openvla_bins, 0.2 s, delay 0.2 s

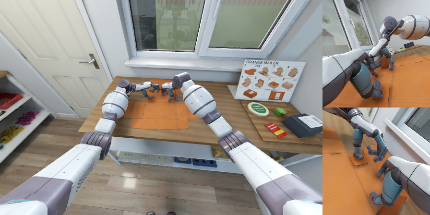R 44 -86 889, 0 66 75, -57 -62 54, 40, tips 22 17 147, 21 101 149, 9 54 93. L -44 -104 874, 66 52 54, -71 66 23, 27, tips 24 -25 134, 25 -91 135, 8 -54 93. Base. Head 0 48. Camera 621, 0 -67 -74

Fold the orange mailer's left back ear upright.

128 132 108 128 128 128 84 127 126 129 128 128 128 128 128 128 104 117 116 128 128 128 60 128 128 127 128 128 128 128 128 128 128 128 128 128 128
